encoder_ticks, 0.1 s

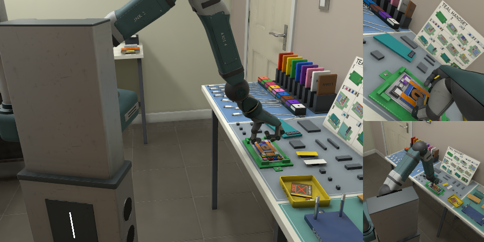R joints 67 47 114 -19 7, 285 -490 35, 7 2 -100, 30 -95 0, 20, tips 17 22 106, 17 71 108, 6 43 74. Torso joints 678. Base. Camera -829 -454 573, 90 21 -38, 21 -98 -3
2814,2584,3348,1836,2123,20,17,22,106,17,71,108,6,43,74,678,0,0,2048

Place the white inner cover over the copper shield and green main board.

2821,2590,3330,1852,2121,34,15,10,114,15,84,117,6,43,74,678,0,0,2048
